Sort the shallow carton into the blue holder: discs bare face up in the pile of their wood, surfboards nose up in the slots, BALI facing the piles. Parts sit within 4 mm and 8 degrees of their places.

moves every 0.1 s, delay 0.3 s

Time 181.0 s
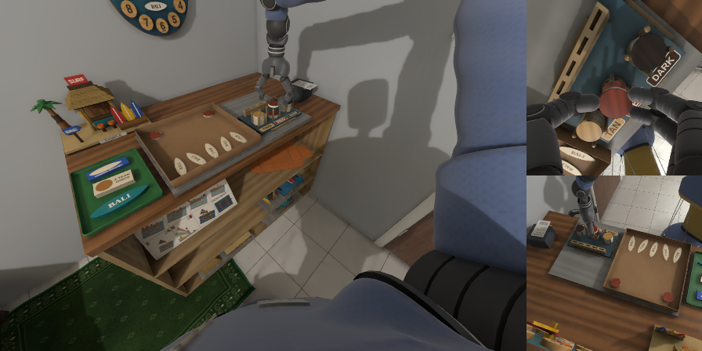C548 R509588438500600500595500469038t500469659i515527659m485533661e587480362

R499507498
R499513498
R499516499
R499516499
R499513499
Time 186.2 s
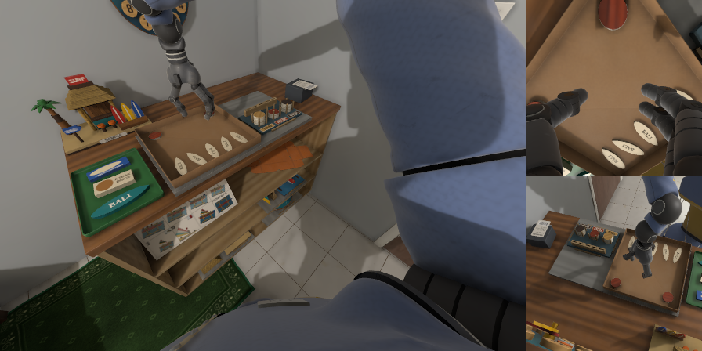C548 R427587412503600500599497487078t500449677i515549678m485550678e524475362

R450503483500497500500
R454504484501497500500
R460505486
R470505489
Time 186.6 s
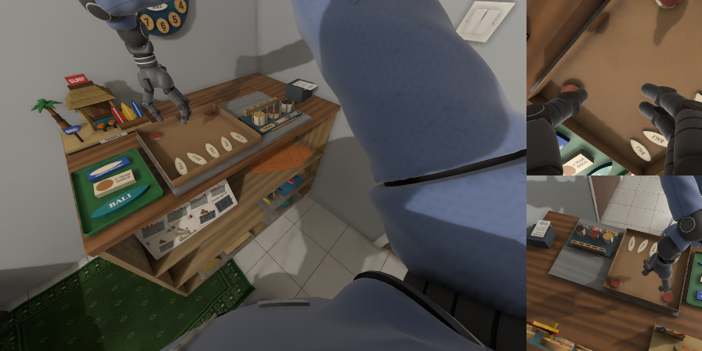C548 R405588405504600499600496491078t500449677i515549678m485550678e503479357

R481504493
R492502496
R498500498500500501500
hold
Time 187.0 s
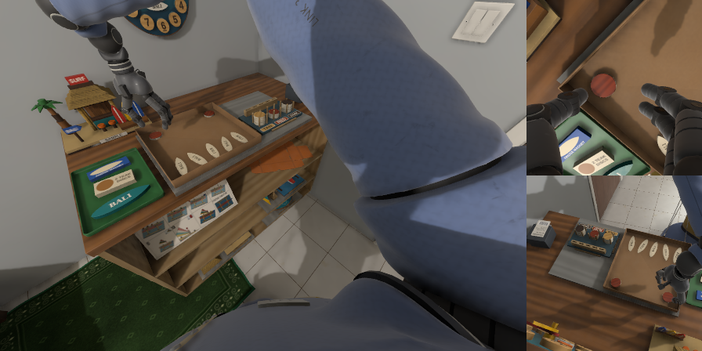C548 R389590400504600500600496493078t500449677i515549678m485550678e485484351

hold
hold
hold
R501499500
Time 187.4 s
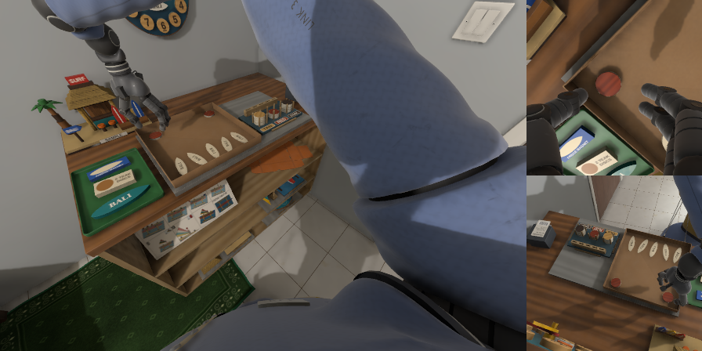C548 R389591400504600500600496493078t500449677i515549678m485550678e485484351

R502499500
hold
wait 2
R500504500
R499511501
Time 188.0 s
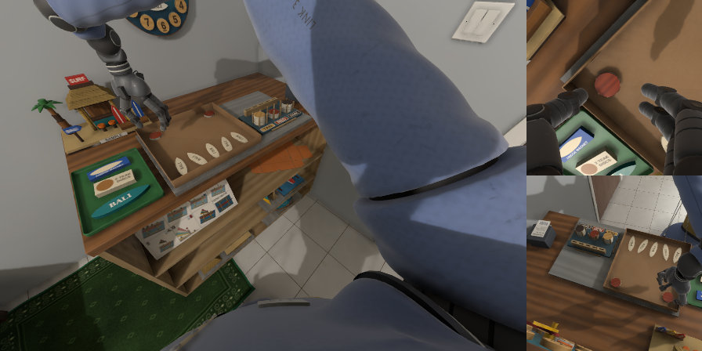C548 R389591400504600500600496493078t500449677i515549678m485550678e486484352

R499516501
R500517500
R504514498
R509510498
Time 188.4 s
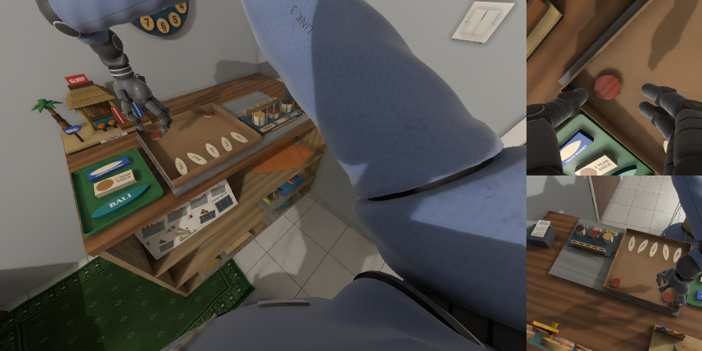C548 R389595401504600500600496493078t500449677i515549678m485550678e485487353

R514505498
R515500498
R509493499
R502489498
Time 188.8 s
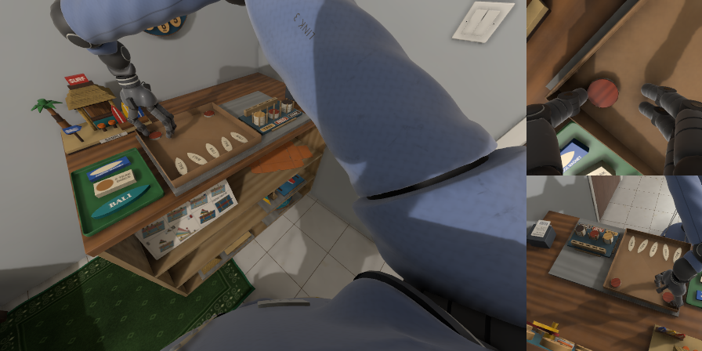C548 R392601400504600500600496493078t500449677i515549678m485550678e489489356

R499492499
R499497499
hold
hold
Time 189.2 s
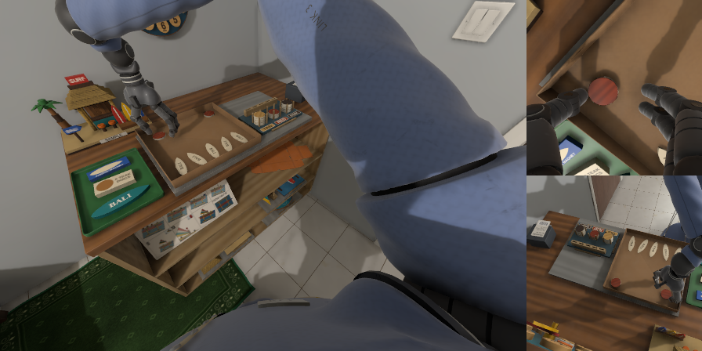C548 R394598400503600500600497493078t500449677i515549678m485550678e492486357

R498494501500498501500t500504499i500496498m500496499
R495490502500496502500t500510490i500488486m500488487
R494494504500494502500t500512486i500487484m500488486
R493501505500493502500t500510485i500496493m500494491
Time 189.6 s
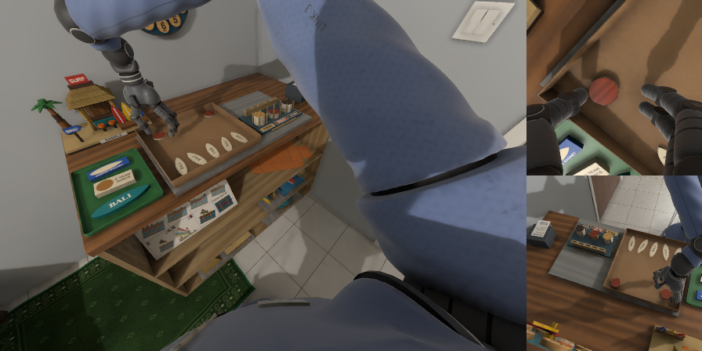C548 R394597401503600500600497494077t500449677i515548678m485549678e491486356

R495503503t500503495i500497494m500496493
R498500500501498501500
Rt500499501i500498496m500498496
Rt500501499
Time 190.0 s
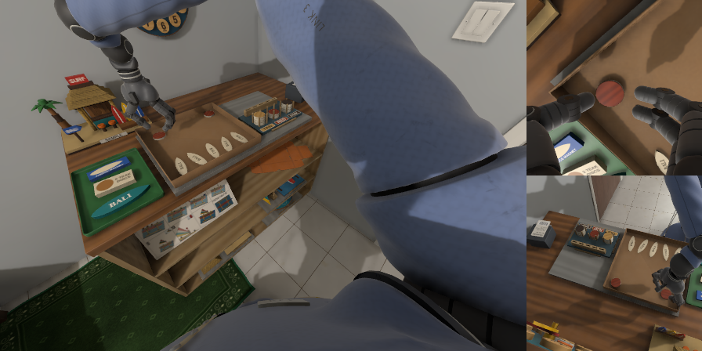C548 R391597403500600500600500502051t500463661i515537664m485537664e491487356

Rt500502496
R499502500t500501502i500499500m500499500
R498506500t500502502i500497499m500497499
R497510499t500501499i500500499m500501500
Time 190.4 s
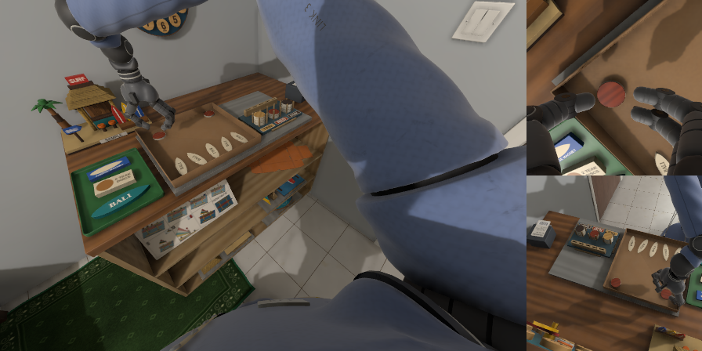C548 R391596403500600500600500503049t500463661i515535660m485535660e491486356

R498513499i500501500m500501500
R499514499t500500497
R500511499
R500506498
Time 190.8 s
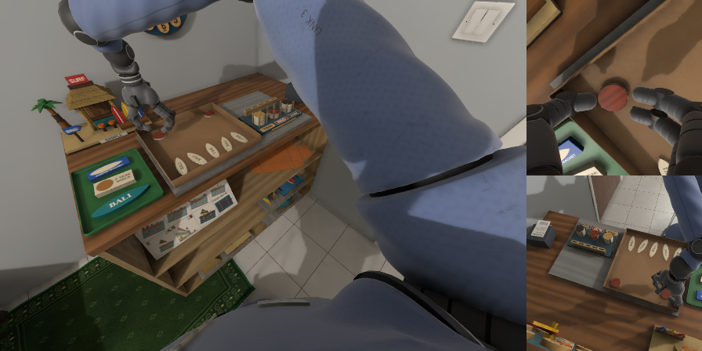C548 R390601403500600500600500503047t500464660i515534660m485534660e490489357

Re496502499
hold
hold
Ri500499500m500499500
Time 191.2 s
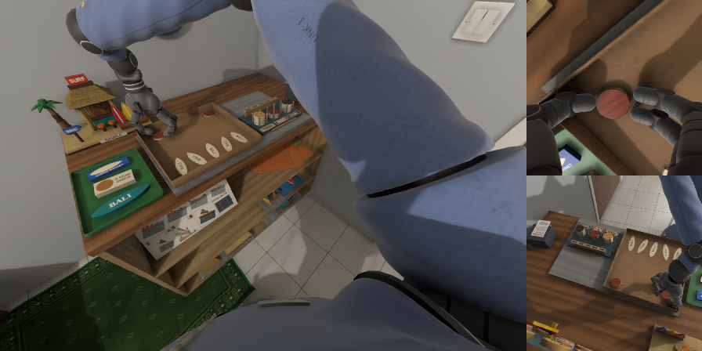C548 R390604403500600500600500503047t500464659i515534660m485534660e490490358

Rt500504500i500495500m500495500
hold
Ri500495500m500495500
Ri500499500m500499500
Rt500504498i500499499m500498499
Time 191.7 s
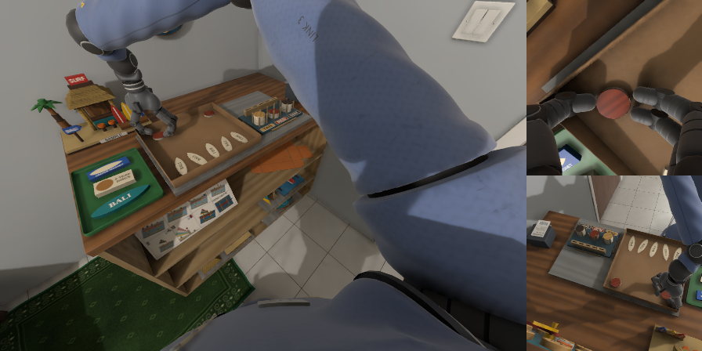C548 R390604403500600500600500503043t500466659i515532660m485532660e490490357

Rt500506497i500498498m500496498
Rt500507498i500497499
Rt500506498m500494498
R500495499i500498500m500493498
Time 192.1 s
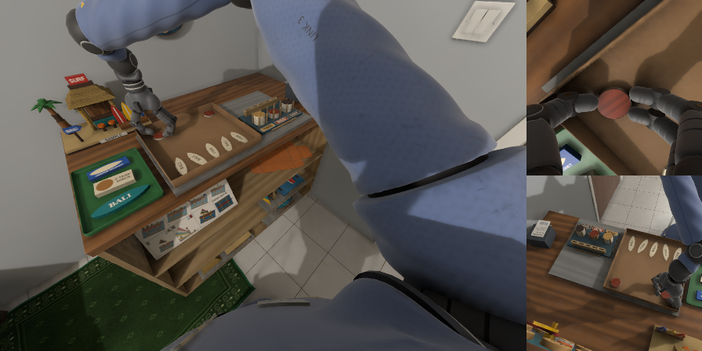C548 R390604403500600500600500503039t500468659i515529660m485531660e490490357

R500488499
R502475500m500492497
R504463500500501500500
R514460503500502500500
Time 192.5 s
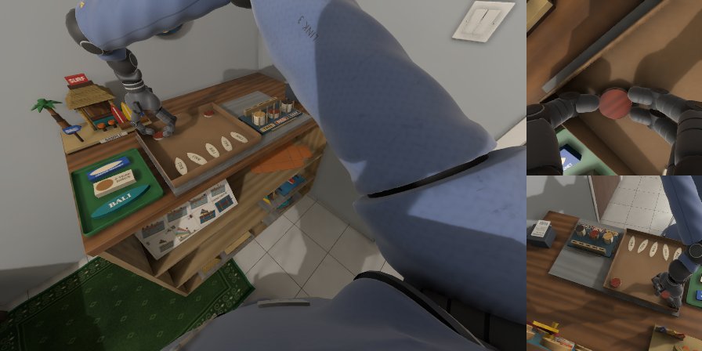C548 R390603403500600500600500503038t500469659i515527659m485532661e490489357

R528466507500503500500
R541478512499504500500
R547491514499504500500
R550498515499505499500
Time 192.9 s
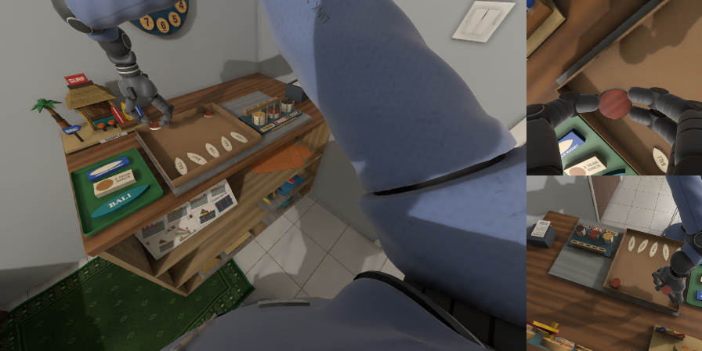C548 R395589404500600501600500501038t500469659i515527659m485532661e497480355

R551499515500505499500
R549499514500505500500
R549499514500505500500
R550499514500505499500
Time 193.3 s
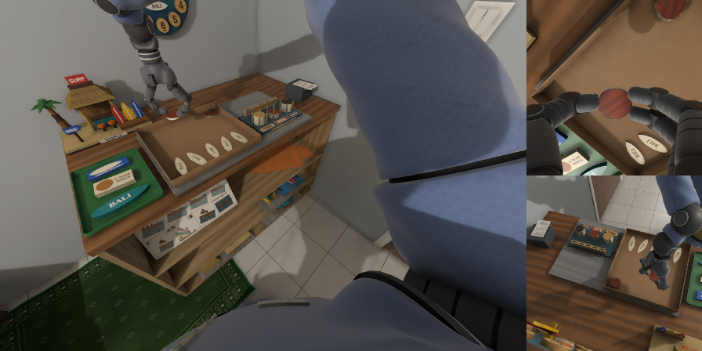C548 R415585410500600500600500494038t500469659i515527659m485532661e516476360

R550498515500505499500e537497505
R549498514500504499500e536497503
R549498514500504499500e537500503
R549500514500505499500e536502503
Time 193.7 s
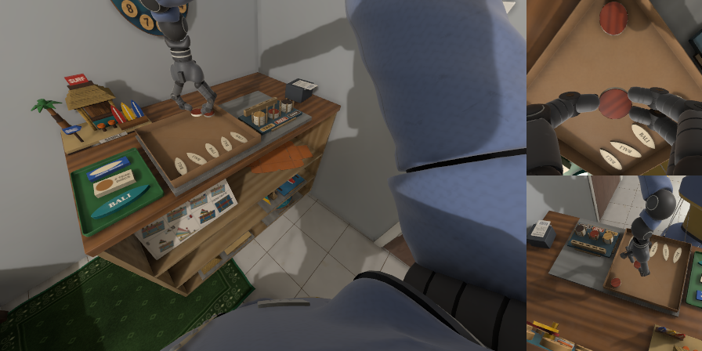C548 R437585417499600500599501487038t500469659i515527659m485532661e535474364

R549499515500505500500e536501502
R549498514500505500500
R549498514500505499500
R550499514500505499500
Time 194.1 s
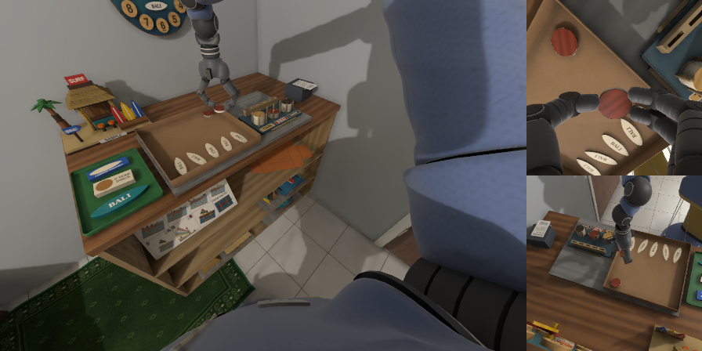C548 R459585423500600500598500480038t500469659i515527659m485532661e553473364

R549499514500505499500
R549499514500505499500
R548498514500505500500e529503497
R545500513500504500500e526503497
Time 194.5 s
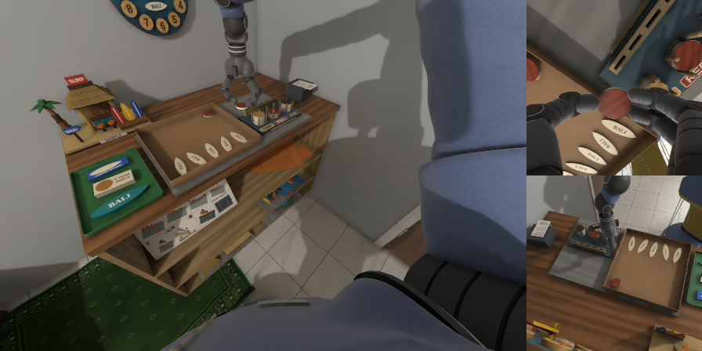C548 R481585430500600500596500473038t500469659i515527659m485532661e569474363

R540503511
R530505509500501499500
R520505506500501499500
R511503503
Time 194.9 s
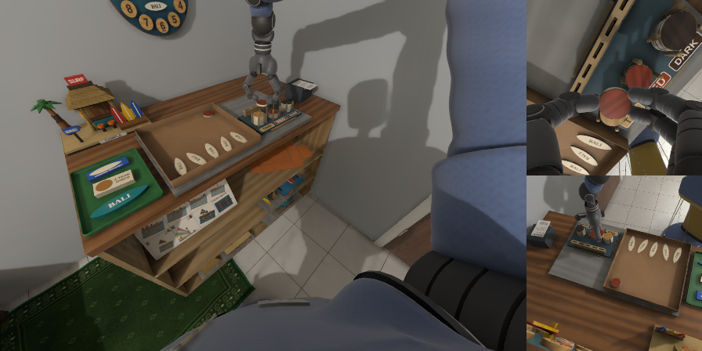C548 R501586436499600500594501467038t500469659i515527659m485532661e582475361

hold
hold
hold
hold
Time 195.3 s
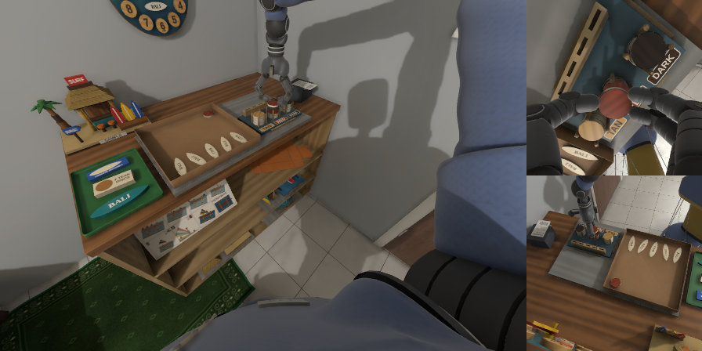C548 R509588438500600500594500466038t500469659i515527659m485532661e585477361

hold
R498498498
hold
hold
hold
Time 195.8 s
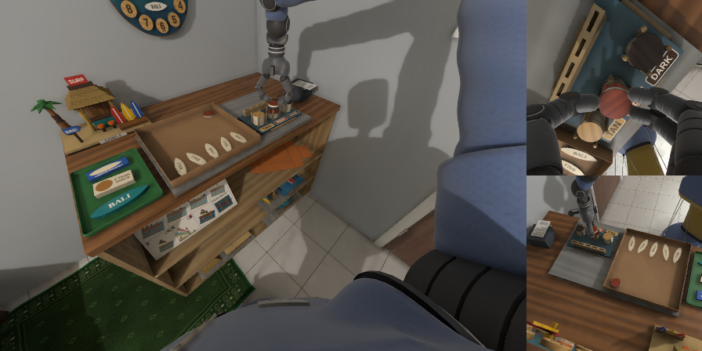C548 R509588438500600500594500466038t500469659i515527659m485532661e585477361

R500501499500499500500
R500505499500498500500
R500510498
R499512498
R499513499
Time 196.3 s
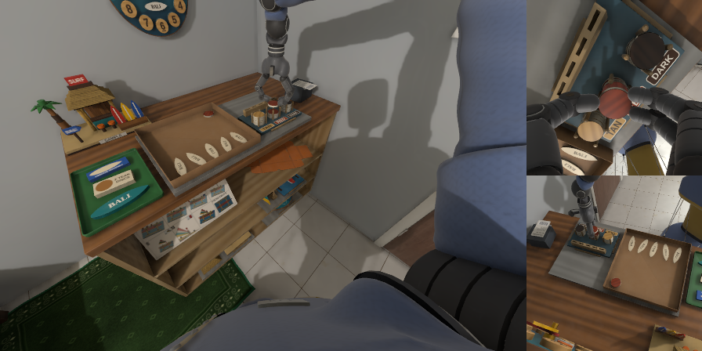C548 R509589438500600500594500466038t500469659i515527659m485532661e585477361

R499511499
R499506499
hold
hold
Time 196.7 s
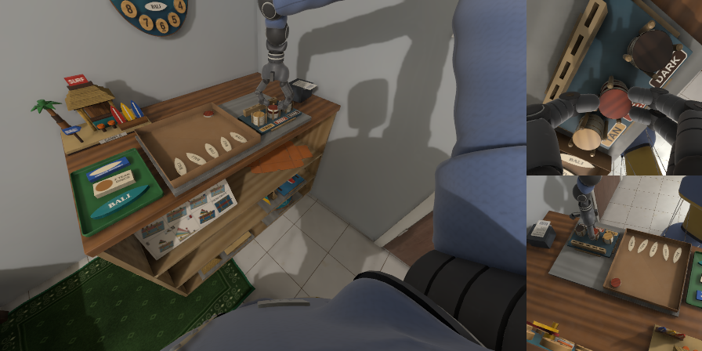C548 R509595438500600500595500467038t500469659i515527659m485532661e585480363

R500499498
Rt500504499m500493497
Rt500501500m500498500
Rt500499500i500501500m500501500
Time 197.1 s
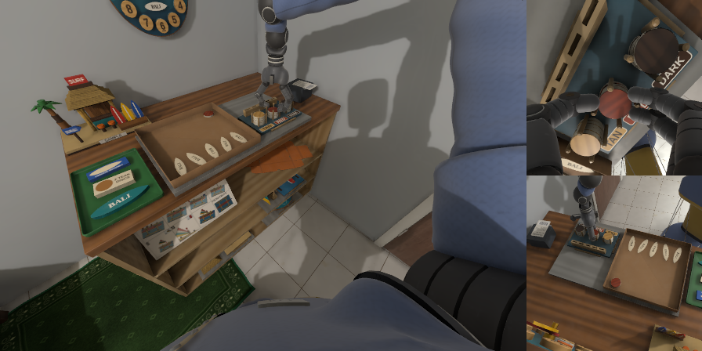C548 R509596438500600500595500467038t500469659i515527659m485532660e585481363

Rt500498500i500503500m500503500
Rt500496500i500504500m500504502
Rt500496500i500506501
R499498499i500505501m500501500
Ri500504501
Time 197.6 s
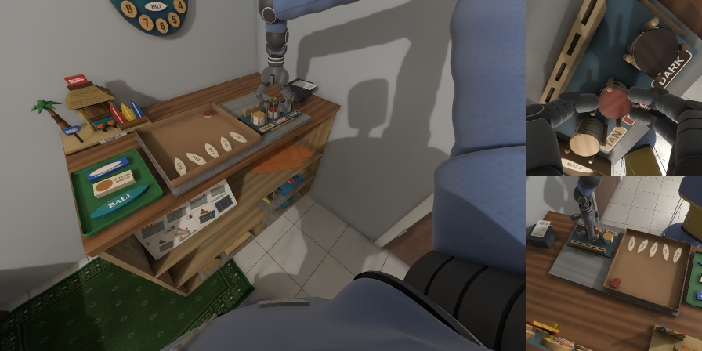C548 R509596438500600500595500467040t500467659i515528659m485533660e585481363

hold
Rm500500499
hold
hold
R499491499
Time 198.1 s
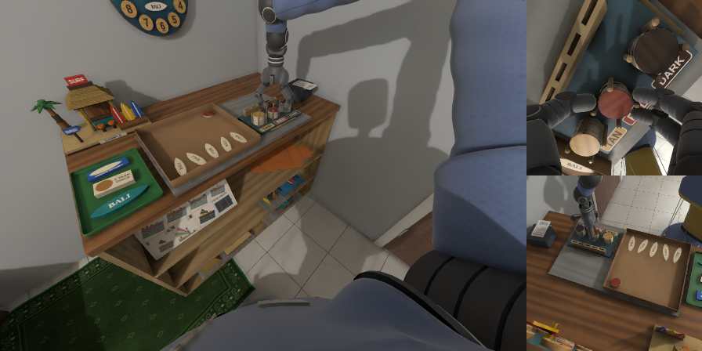C548 R509596438500600500595500467047t500464659i515534660m485535660e585481363

R499484499
R499480498
R500482498
R500488499
Re496498500
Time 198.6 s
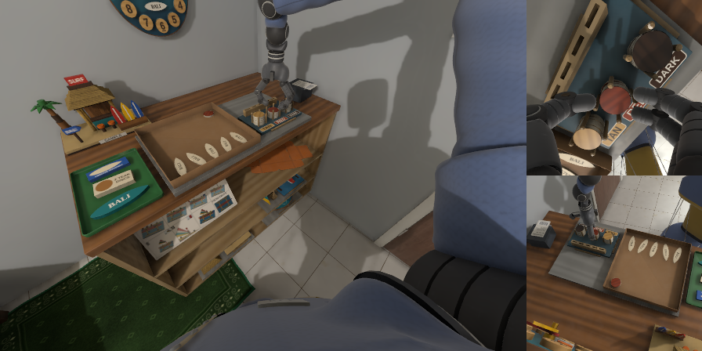C548 R509591438500600500595500467048t500464659i515534660m485535660e585478362

hold
hold
R498491499t500498503i500505507m500504507
R496482499501501500500t500494511i500509516m500508516
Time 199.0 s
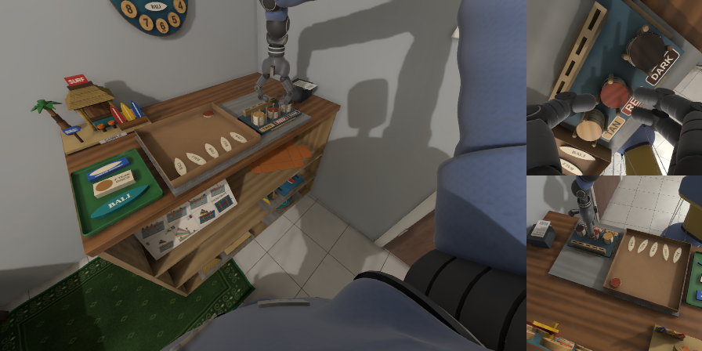C548 R509588438500600500595500467048t500464659i515534660m485535660e584476361

R486472499501506500500t500486516i500510514m500509514
R475468499500513500500i500505508
R461476499499520499500t500493506i500506504m500506504
R451488500499526499500t500498502e454502510
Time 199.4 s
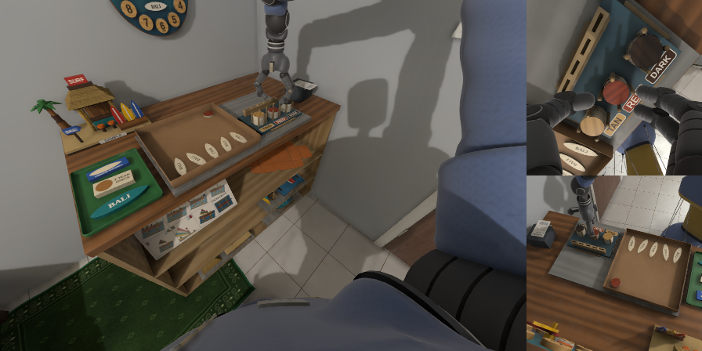C548 R506582438500600500593500464064t500457670i515544674m485544674e583474359

R446497500499528499500e448500508
R447498500500528499500t500499500e450503507
R447498500500528500500e449504506
R447499500500528500500e448505504
